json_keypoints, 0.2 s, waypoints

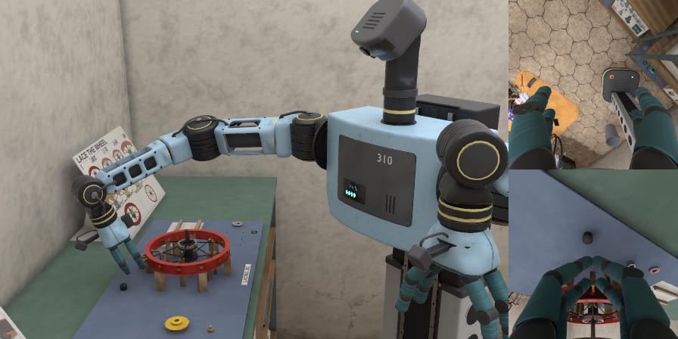R 441 -477 71, -37 6 -93, -17 -99 0, 0, tips 19 -8 131, 19 6 131, -19 11 132, -19 -11 132. L 331 340 294, 0 0 -100, 0 -100 0, 112, tips 19 66 131, 19 -66 131, -19 -66 131, -19 66 131. Base. Camera 870 684 683, -54 -79 -30, -82 57 -2
{"right": {"points": [484.6, -484.8, 182.4, 442.5, -467.2, 71.0, 439.1, -486.9, 71.0], "thumb": [18.6, -8.1, 130.8], "index": [18.6, 6.0, 130.8], "middle": [-18.6, 10.7, 132.1], "ring": [-18.6, -10.8, 131.9]}, "left": {"points": [331.7, 339.5, 413.5, 331.4, 273.8, 293.4, 331.4, 405.5, 293.6], "thumb": [18.6, 66.1, 131.0], "index": [18.6, -66.1, 131.0], "middle": [-18.6, -66.1, 131.0], "ring": [-18.6, 66.1, 131.0]}, "base": [0.0, 0.0, 0.000]}

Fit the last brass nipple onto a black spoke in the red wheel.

{"right": {"points": [485.2, -484.2, 182.4, 442.0, -466.6, 71.4, 438.6, -486.5, 71.4], "thumb": [18.6, -7.1, 130.4], "index": [18.6, 4.3, 130.2], "middle": [-18.6, 5.8, 130.5], "ring": [-18.6, -6.0, 130.5]}, "left": {"points": [331.7, 339.7, 413.5, 331.4, 273.9, 293.5, 331.5, 405.6, 293.6]}, "base": [0.0, 0.0, 0.001]}
